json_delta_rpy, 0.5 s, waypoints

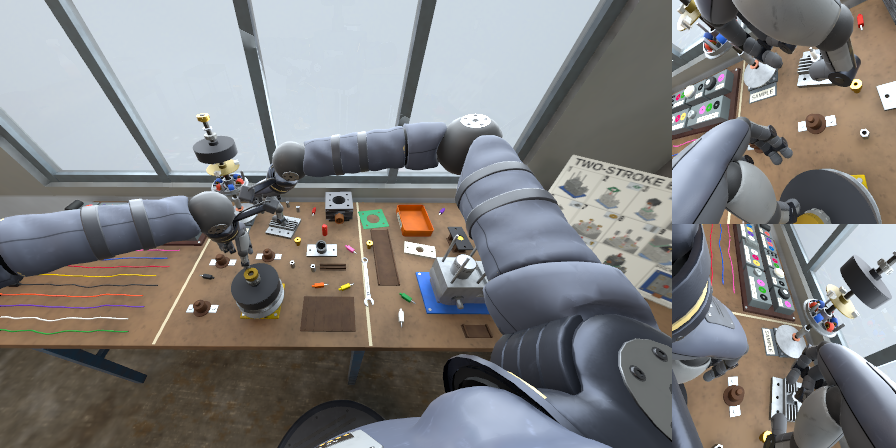R 601 -48 972, 0 0 -100, 87 49 0, 22, tips 17 21 107, 17 73 108, 6 43 74, -10 40 66, -21 39 60. L 537 35 916, -21 0 -98, -98 -3 21, 44, tips 8 -17 124, 24 -76 126, 6 -77 125, -10 -41 66, -22 -39 59. Base. Head -24 45. Camera 125 -31 1388, 65 -29 -71, -41 -91 0

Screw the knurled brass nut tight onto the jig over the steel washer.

{"right": {"position": {"x": -0.1, "y": -1.4, "z": 0.3}, "rotation": {"roll": 0.1, "pitch": 0.0, "yaw": 0.0}, "thumb": {"thumb_x": 0.2, "thumb_y": -0.3, "thumb_z": -0.2}, "index": {"index_x": 0.0, "index_y": 0.7, "index_z": -0.1}, "middle": {"middle_x": 0.0, "middle_y": 0.0, "middle_z": 0.1}, "ring": {"ring_x": -0.1, "ring_y": -0.1, "ring_z": 0.0}, "little": {"little_x": 0.3, "little_y": 0.1, "little_z": 0.1}}, "left": {"position": {"x": -50.7, "y": -8.4, "z": 4.0}, "rotation": {"roll": 0.6, "pitch": -8.0, "yaw": 15.2}, "thumb": {"thumb_x": 6.5, "thumb_y": -0.3, "thumb_z": 1.0}, "index": {"index_x": 0.0, "index_y": -0.6, "index_z": -0.2}, "middle": {"middle_x": 0.0, "middle_y": 0.6, "middle_z": 0.1}, "ring": {"ring_x": 0.0, "ring_y": 0.0, "ring_z": 0.2}, "little": {"little_x": 0.2, "little_y": -0.1, "little_z": -0.1}}, "base": {"forward": 0.1, "left": 0.0, "turn_left": -0.1}}
